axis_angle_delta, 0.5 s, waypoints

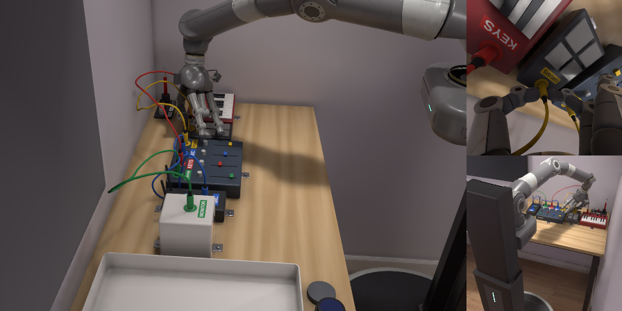R 768 -116 858, 0 27 -96, -76 62 18, 8, tips 0 -19 156, 30 108 170, 0 13 159, -30 102 174. Base. Camera 435 1127 1564, 13 -83 -54, -98 -18 4

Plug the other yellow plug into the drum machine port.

position: -0.5 0.2 -0.3; rotation: 0.09 0.81 -0.57 0.9; gripper: 0.0; thumb: 0.0 2.3 -1.3; index: 0.0 0.0 0.0; middle: 0.0 -3.3 -2.4; ring: 0.0 -0.7 0.2
base: 0.0 0.0 0.0
